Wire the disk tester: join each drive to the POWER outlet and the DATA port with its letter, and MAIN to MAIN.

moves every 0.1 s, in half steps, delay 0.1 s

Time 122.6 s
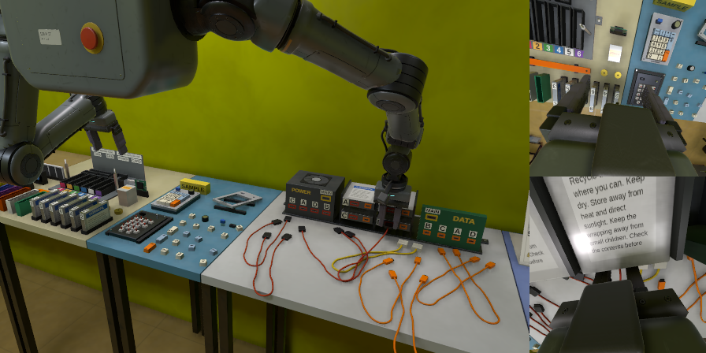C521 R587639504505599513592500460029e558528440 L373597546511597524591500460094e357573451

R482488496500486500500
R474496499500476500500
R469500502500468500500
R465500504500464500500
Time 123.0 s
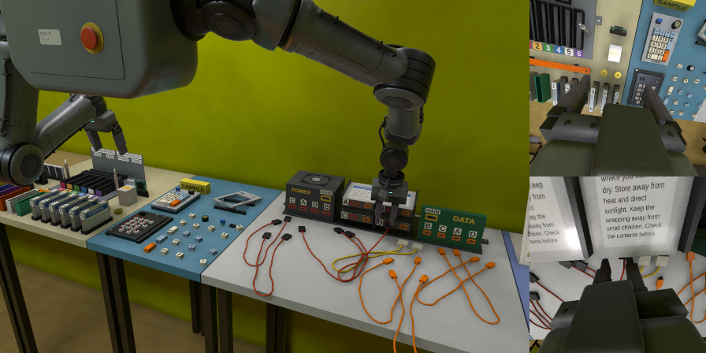C521 R583637504504599514597500474029e560525437 L373597546511597524591500460094e357573451

R463500503500464500500
R464500502500464500500
R464502502500462500500
R463500503500462500500
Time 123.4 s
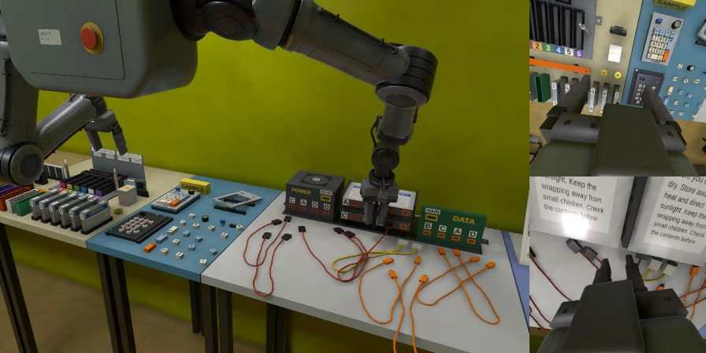C521 R575637504500599514600500502029e560524436 L373597546511597524591500460094e357573451

R463500503500464500500
R463502500500464500500
R463502500500462500500
R466500501500466500500e502494512
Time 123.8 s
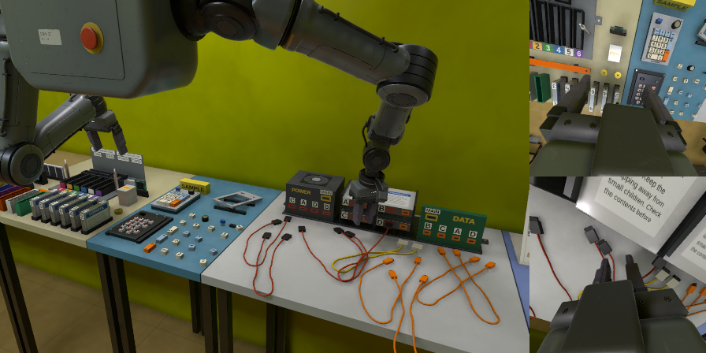C521 R567637504496599514595500531029e561524436 L373597546511597524591500460094e357573451

R469500502498470501500
R479500503500478500500
R487502501500486500500
R495500499
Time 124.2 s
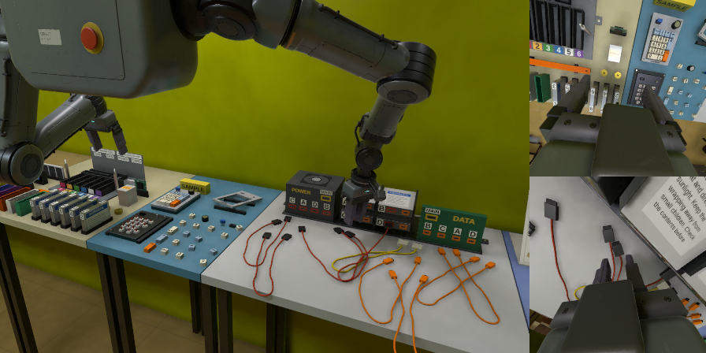C521 R560637505493599512586500550029e561523437 L373597546510597524591500460094e357573451

R498498501500498500500
hold
hold
hold
R495500507501504502500
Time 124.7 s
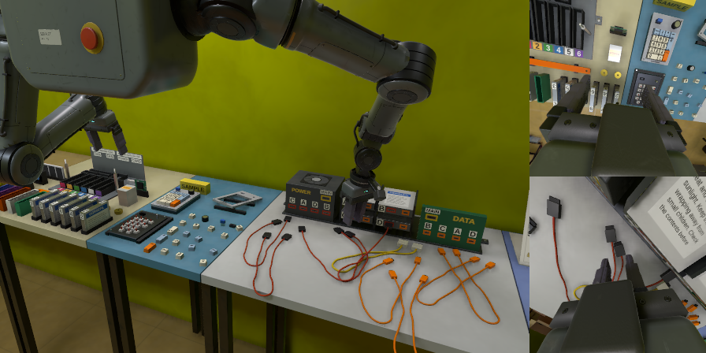C521 R560637505493599512586500551029e561523437 L373597546511597524591500460094e357573451

R487500514504506502500
R477500525506510503500
R472500532506514503500
R475500528506512503500
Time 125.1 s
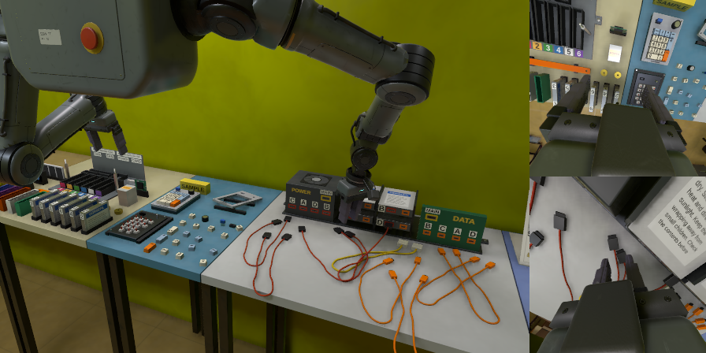C521 R557637509492598516589500546029e560524438 L373597546511597524591500460094e357573451

R483498519505508501500
R493500508503504501500
hold
hold
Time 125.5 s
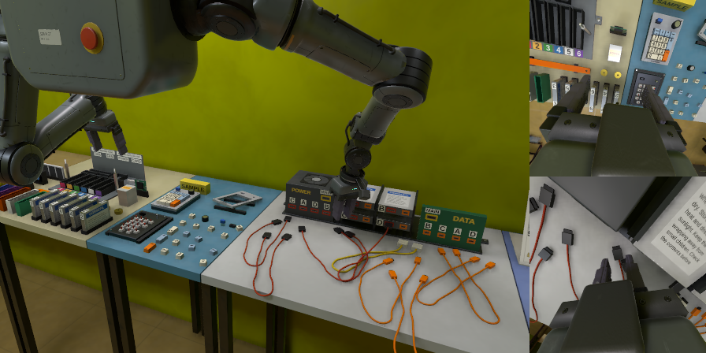C521 R554637512492598519591500541029e560525439 L373597546511597524591500460094e357573451

hold
hold
R500502500503496501497
R498506501506494503500
R497510502507494505500
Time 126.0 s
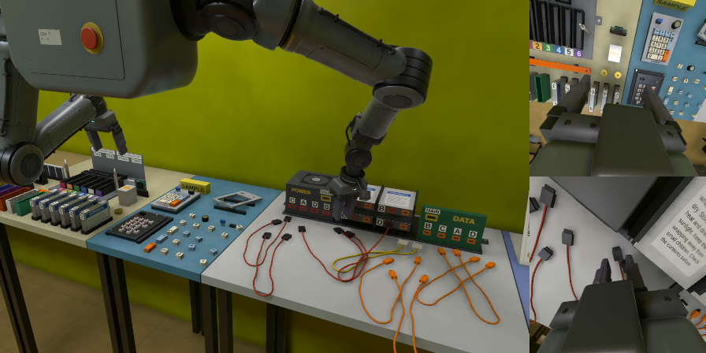C521 R554637513491597521590500543029e560525438 L373597546511597524591500460094e357573451

R495514503507492505500
R495526503
R498536501503498501500
R500540500
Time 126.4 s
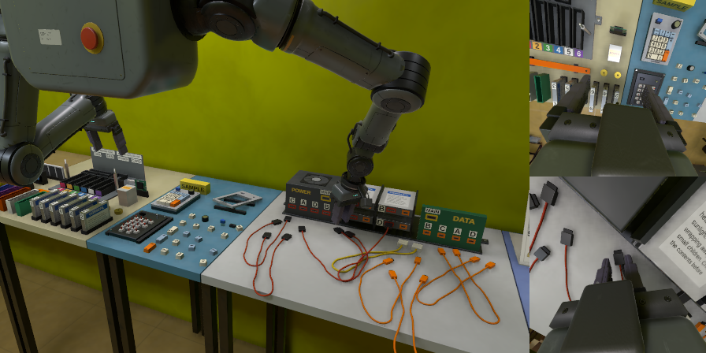C521 R553643513487596524588500547026e558528439 L373597546511597524591500460094e357573451

R501536497
R504526495
R506516490
hold
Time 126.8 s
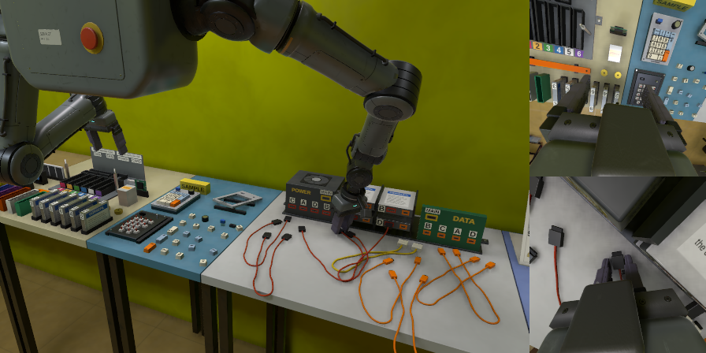C521 R553649512487596524588500547026e556531440 L373597546510597524591500460094e357573451

hold
R500500500
R500500500500500500474
hold
hold
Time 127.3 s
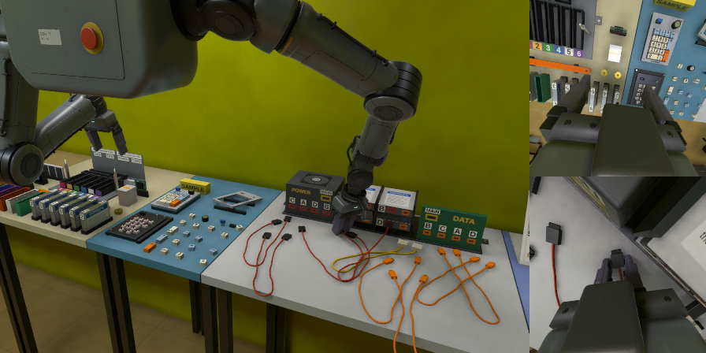C521 R554649512487596525588500547026e556532440 L373597546511597524591500460094e357573451

hold
hold
hold
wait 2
R498488501
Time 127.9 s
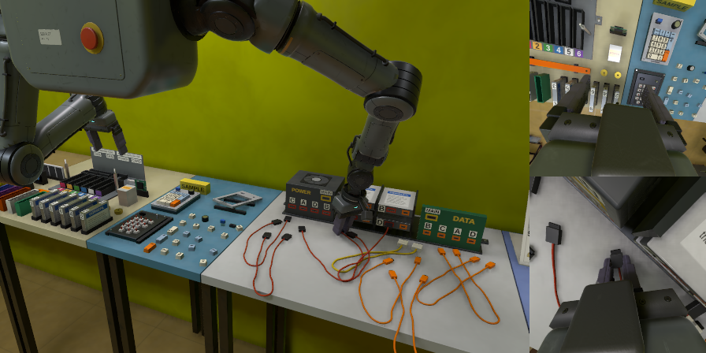C521 R554649512487596525588500547020e556532440 L373597546511597524591500460094e357573451

R498476501500502500500
R497470502500508500500
R493472504500516500500
R488476507500524500500
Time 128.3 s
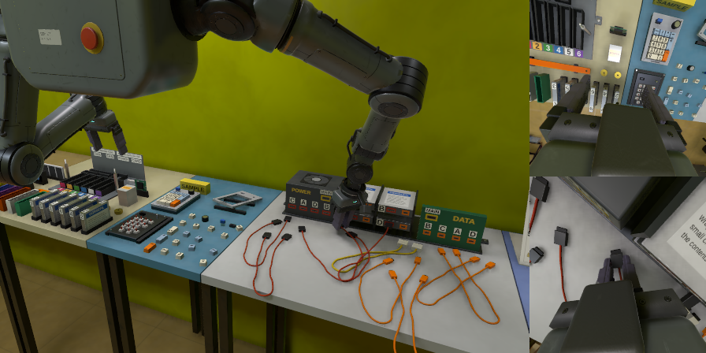C521 R553644512488596525590500543020e558529437 L373597546511597524591500460094e357573451

R486480508500532500500
R486488508500534500500e502496496
R486496508500536500500
R486498508500536500500
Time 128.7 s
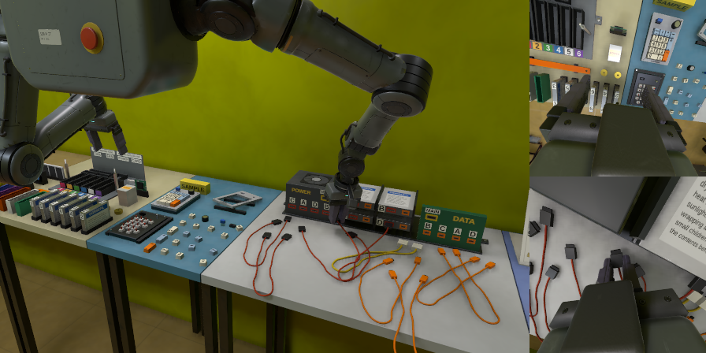C521 R550640514495596527598500520020e559528435 L373597546511597524591500460094e357573451

R485500506500536500500
R487502505500536500500
R488500507500536500500
R487500505500534500500
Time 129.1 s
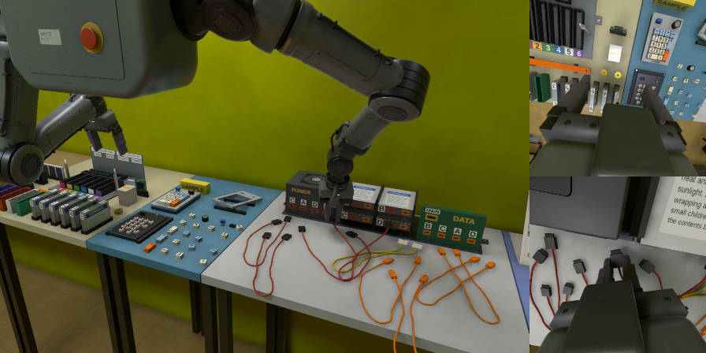C521 R547640515504596527599500488020e557531435 L373597546511597524591500460094e357573451

R485500506500534500500
R487500505500532500500
R490500506500526500500
R489502509500518500500
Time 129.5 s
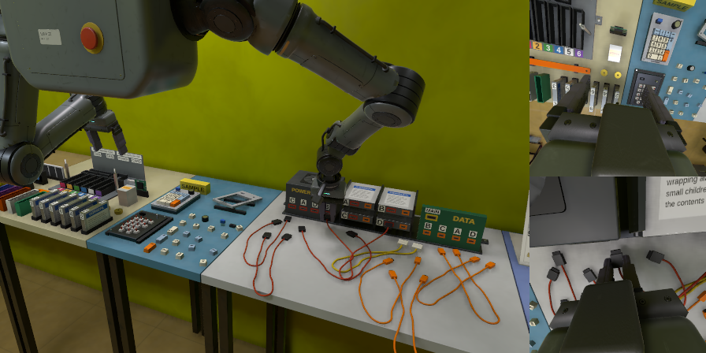C521 R544640517510596526593500465020e556534436 L373597546510597524591500460094e357573451

R486504512500510500500
R488504516
R496504516
R500502512500500500500
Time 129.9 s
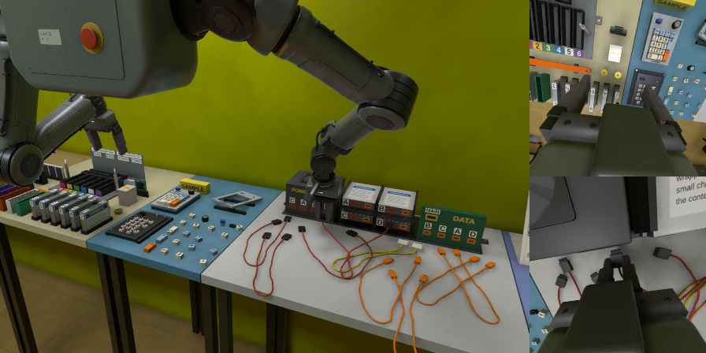C521 R542641520511596525592500460020e554536439 L373597546510597524591500460094e357573451

hold
hold
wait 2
R503500505
R507500512
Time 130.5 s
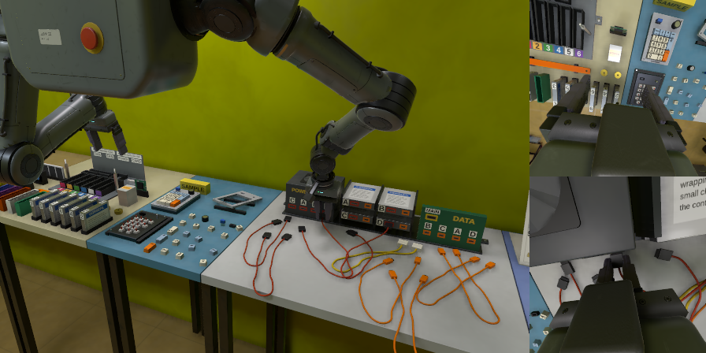C521 R542641520511596525592500460020e554536440 L373597546511597524591500460094e357573451

R508500518
R507498521503500501500e498496517
R512494530504502500500
R518490543508502498500
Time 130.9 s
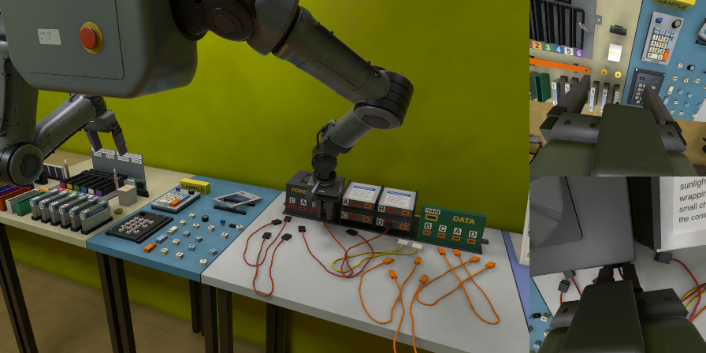C521 R543641523510596525592500460020e553536443 L372597545510597523591500459094e357573451

R522486552
R524484551510502497500
R524484551513502495500
R522484547
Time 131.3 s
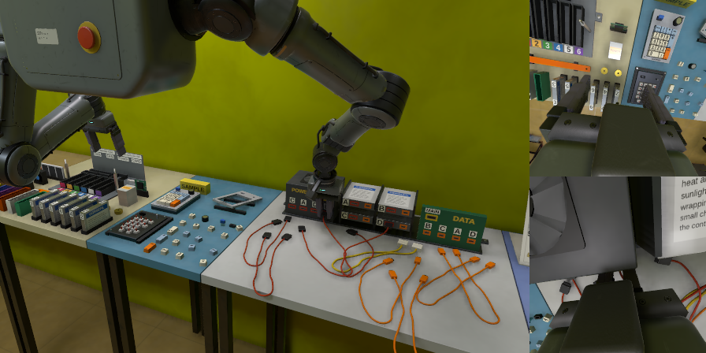C521 R543642524510596524592500460020e552536444 L372598544510597523591500459094e357573451

R511492524507502496500
R502500499503502498500
R499502494502502499500
hold
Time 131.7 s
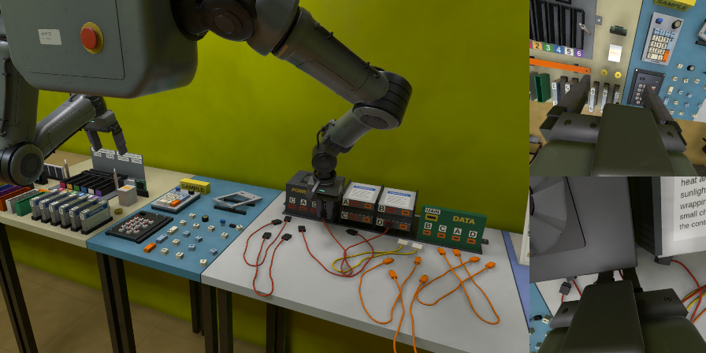C521 R543642524511596525592500460020e553537443 L373597546511597524591500460094e357573451

R498502497500500500500
hold
R499500498
R504496511
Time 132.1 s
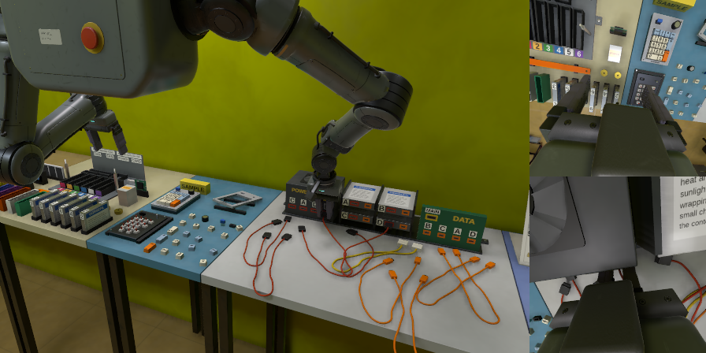C521 R543642524511596526592500460020e553537442 L373597546511597524591500460094e357573451

R509494520
R506496515
R503500505504502500510
R501500502504502500509
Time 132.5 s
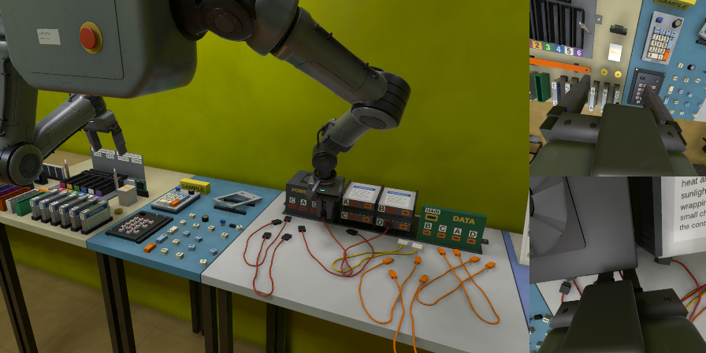C521 R543642524510596524592500460020e552537444 L372597545510597523591500460094e357573451

R501500502502500499500
hold
hold
hold
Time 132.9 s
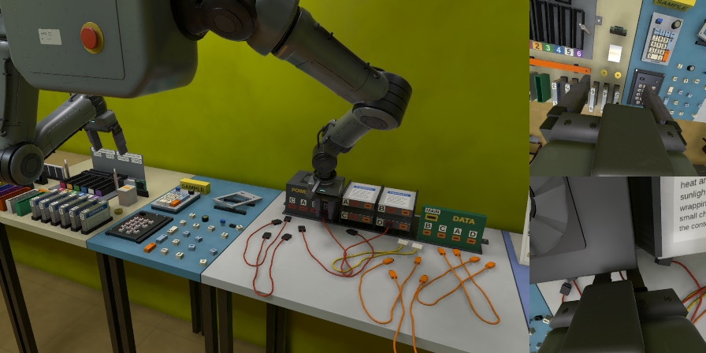C521 R543641524511596526592501460029e553537443 L373597546511597524591500460094e357573451

R499498498
R498488497
R496480493500498500500
R490480490497494499500
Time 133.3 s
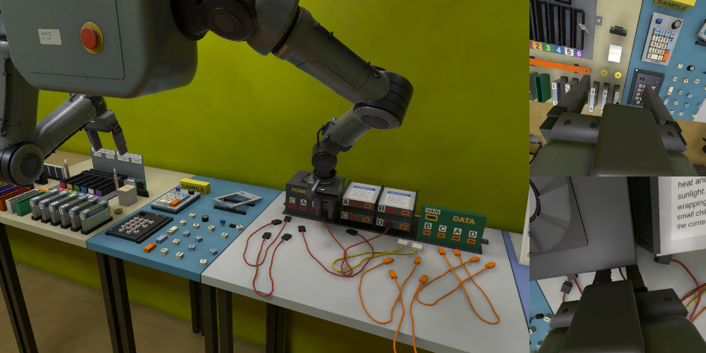C521 R543640524511596526592500460029e553536442 L373597546511597524591500460094e357573451

R480486486496488500500
R469492486494478501500e506488503
R461498481490470503500
R458498478490468503500
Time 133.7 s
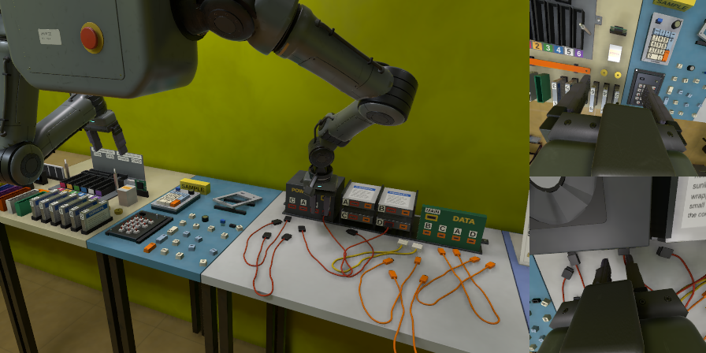C521 R537637520506597522597500476029e555534442 L373597546511597524591500460094e357573451

R454500476489468501500
R457500476489468501500
R461500481492472502500
R473500485494480501500
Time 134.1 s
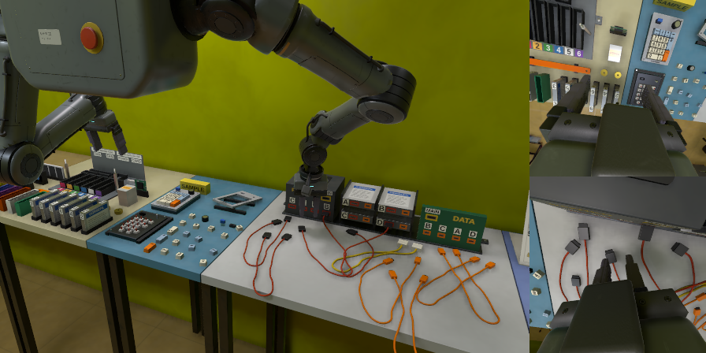C521 R528637515501599516600500497029e555534443 L373597546511597524591500460094e357573451

R483500491496488500500
R492500498498494501500
hold
hold
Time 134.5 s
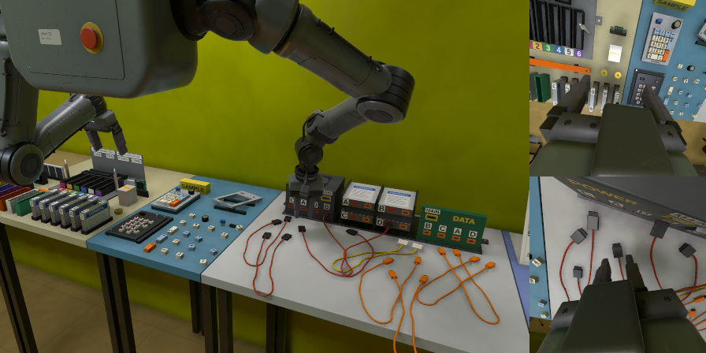C521 R525637514499599514600500505029e554534444 L373597546511597524591500460094e357573451

R500500500
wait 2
R500512500500502500500
R498528501
R497544499500502500500
R499552498
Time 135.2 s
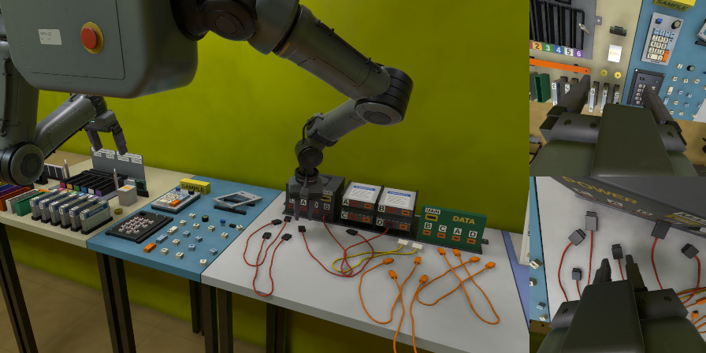C521 R525640514499599514600501504029e553535444 L373597546511597524591500460094e357573451

R500544500
R500528500
R501512502
hold
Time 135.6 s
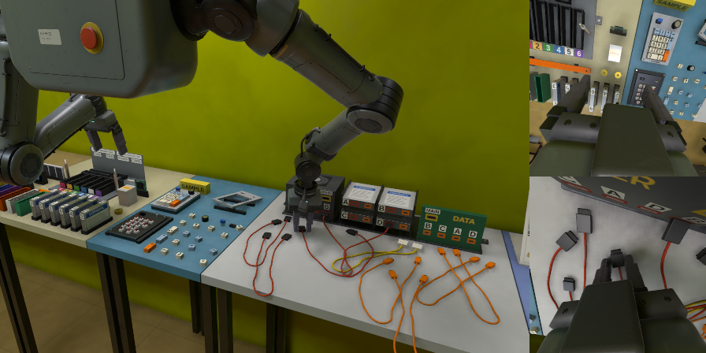C521 R525649514499599514600501504029e550540446 L373597546510597524591500460094e357573451

R500500500
R500500500499500498471
hold
hold
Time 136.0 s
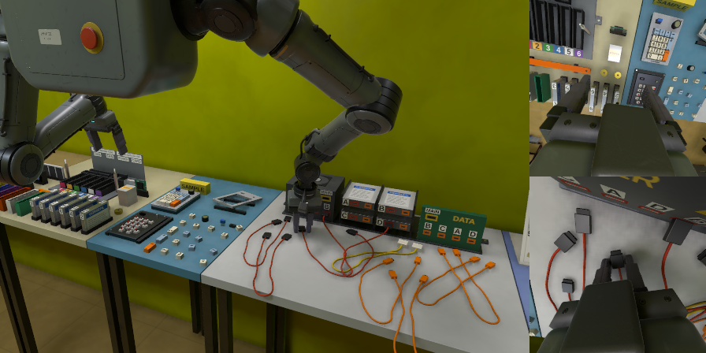C521 R525650514500599514600500504029e550540446 L373597546511597524591500460094e357573451

hold
hold
hold
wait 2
R500486500500502500500
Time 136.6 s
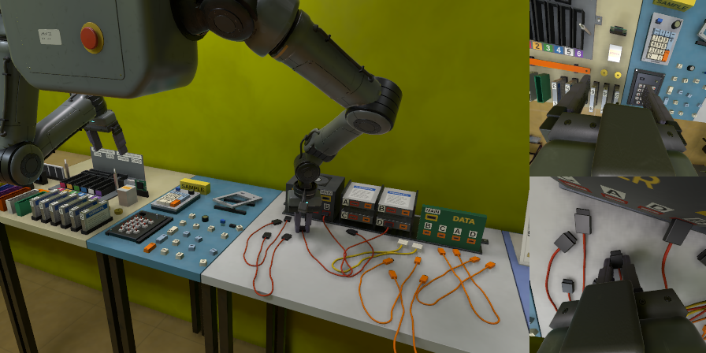C521 R525650514500599514600500504020e550540446 L373597546511597524591500460094e357573451

R501470502500504500500e512482498
R507454508500510500500e516476500
R510446513500516500500
R512458514500522500500
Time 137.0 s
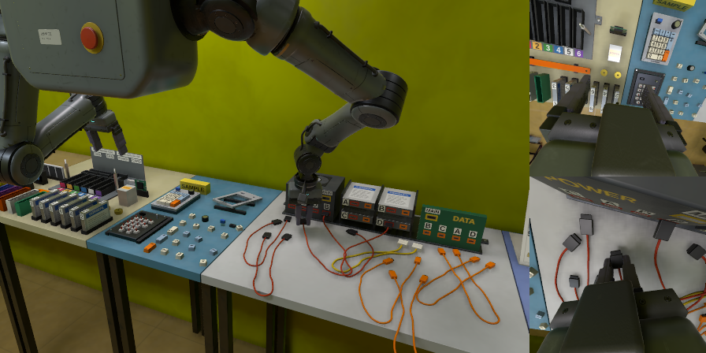C521 R526640515501599514600500496020e553536446 L373597546511597524591500460094e357573451

R512478514500526500500
R512492516500530500500
R513500518500534500500
R513502515500532500500
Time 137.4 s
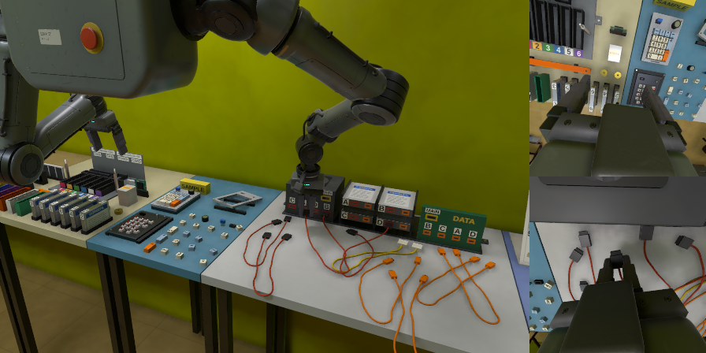C521 R528637518504599514597500477020e552536446 L373597546511597524591500460094e357573451

R511502512500524500500
R513512515500516500500
R513522518500508500500
R511520519500504500500
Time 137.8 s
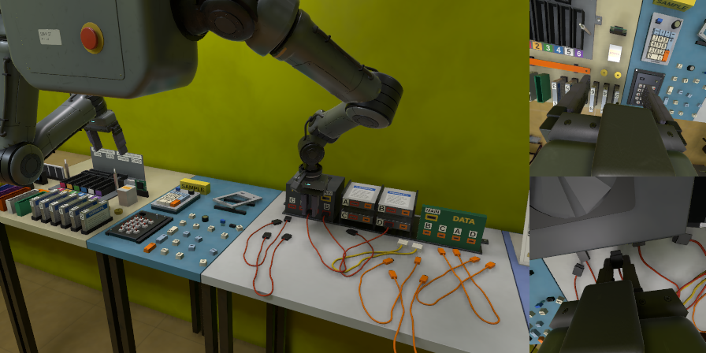C521 R531639522506599513592500461020e550538449 L373597546511597524591500460094e357573451

R510512517
R507504512
hold
hold
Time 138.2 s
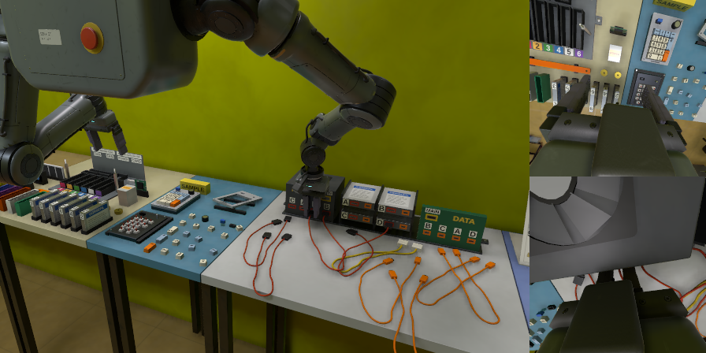C521 R533642525506599513592500460020e548539452 L373597546510597524591500460094e357573451

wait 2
R503502505
R506502510501500502500
R508498518503500501500
R510496522
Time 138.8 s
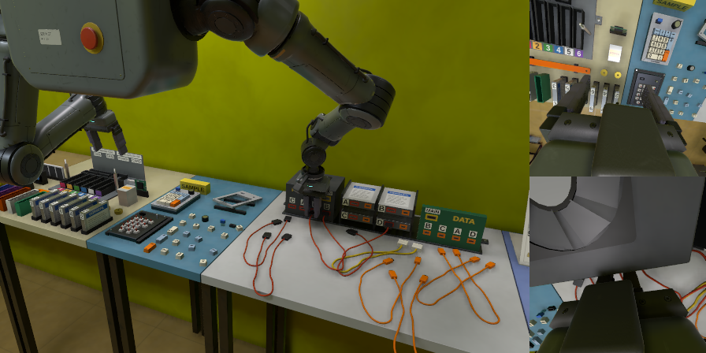C521 R534642526505599513592500460020e548539453 L373597546511597524591500460094e357573451

R513492532505500497500
R519490542507500496500
R520486544509500495500
R523484549511502496500
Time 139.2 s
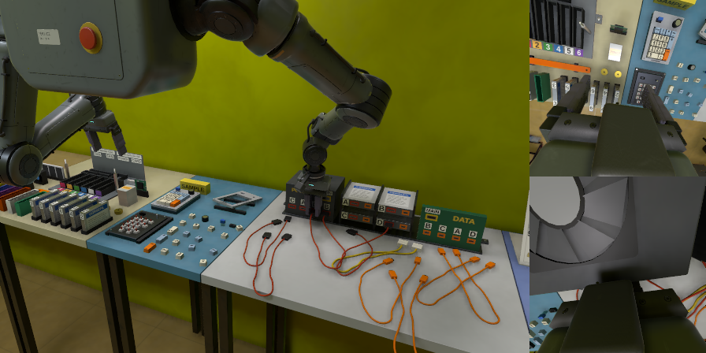C521 R534642528505599512592500460020e547539455 L372597544510597523591500459094e357573451

R524484551511502496500
R521486545
R510494522507502496500e507494496
R501500497503502498500
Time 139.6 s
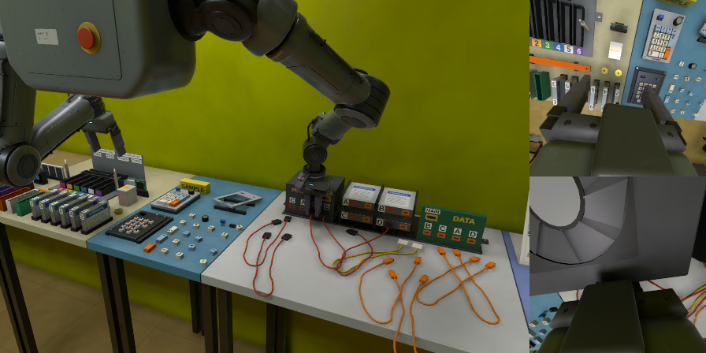C521 R534642528505599512592500461020e546539456 L372598544510597523591500459094e357573451

R499502494
R497502495500500500500
hold
hold
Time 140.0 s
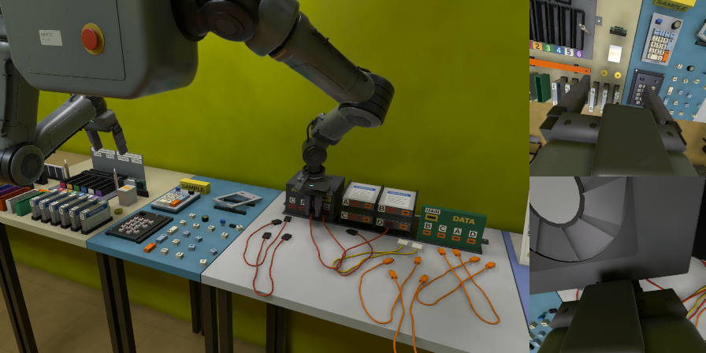C521 R534642528506599514592500460020e548539454 L373597546511597524591500460094e357574451

R503498510
R509494520
R506496515
R502500503504502500510
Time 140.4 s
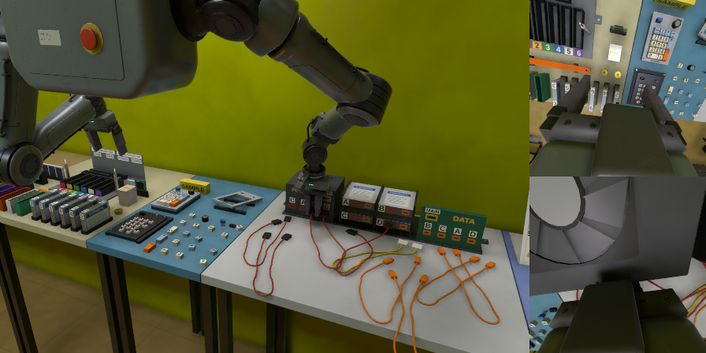C521 R534642528505599511592500461020e547538456 L372597545510597523591500460094e357574451

R501500502504502500509
R501500502502500499500
hold
R499500498
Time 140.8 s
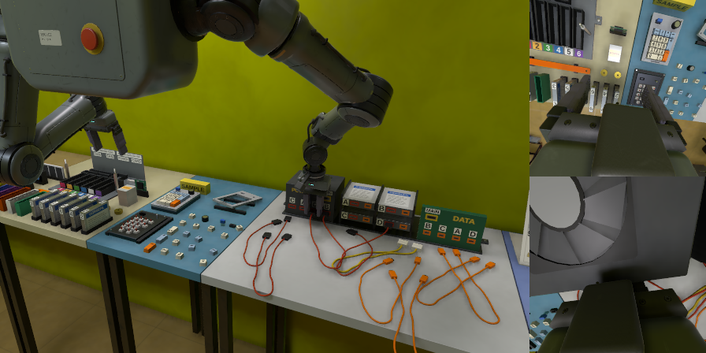C521 R535642528505599513592500460030e547539455 L373597546511597524591500460094e357574451

R500490496
R502480492500498500507
R507478489502492499500
R516484484502486499500
